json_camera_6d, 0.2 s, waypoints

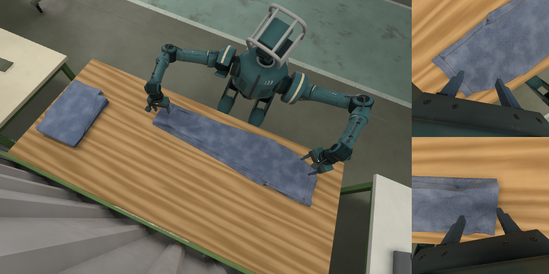R -256 -156 1156, 1 41 91, -97 -20 10, 69. L 511 148 996, -21 41 89, -28 -89 35, 70. Base. Camera 1112, 8 -38 -92
{"right": {"position": [-0.256, -0.156, 1.156], "rotation": [-0.227, 0.888, -0.400, -0.974, -0.202, 0.105], "gripper": 0.069}, "left": {"position": [0.511, 0.148, 0.996], "rotation": [-0.935, 0.179, -0.306, -0.285, -0.894, 0.347], "gripper": 0.070}, "base": [0.000, 0.000, 0.000]}

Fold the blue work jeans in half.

{"right": {"position": [-0.259, -0.164, 1.160], "rotation": [-0.314, 0.866, -0.388, -0.949, -0.278, 0.148], "gripper": 0.069}, "left": {"position": [0.511, 0.148, 0.996], "rotation": [-0.935, 0.179, -0.306, -0.285, -0.894, 0.347], "gripper": 0.070}, "base": [0.000, 0.000, 0.000]}
